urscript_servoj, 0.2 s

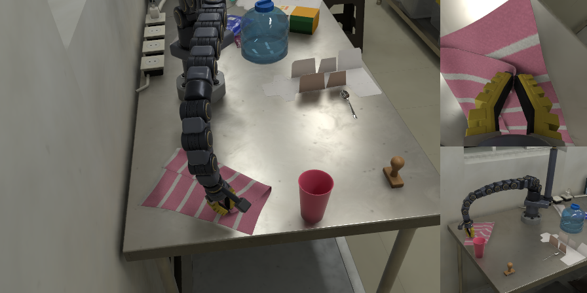R joints 20 30 19 5 10 27 -47, 394 -349 30, 6 25 -97, -22 -94 -26, 0. Camera 827 -797 791, -51 53 -68, 76 64 -7
servoj([0.3485, 0.5159, 0.3284, 0.0910, 0.1754, 0.4692, -0.8197])
rq_move(255)

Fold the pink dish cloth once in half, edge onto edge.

rq_move(220)
